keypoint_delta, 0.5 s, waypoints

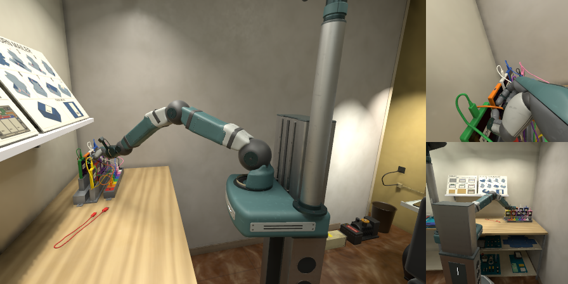R -629 321 1020, -84 50 -23, -30 -7 95, 4, tips 17 33 106, 18 61 108, 7 43 72. Base. Camera 501, 1 20 98, 100 -3 0

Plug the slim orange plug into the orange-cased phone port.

R499498499498499505501500496t500504500i501495500m500501503 B500500500
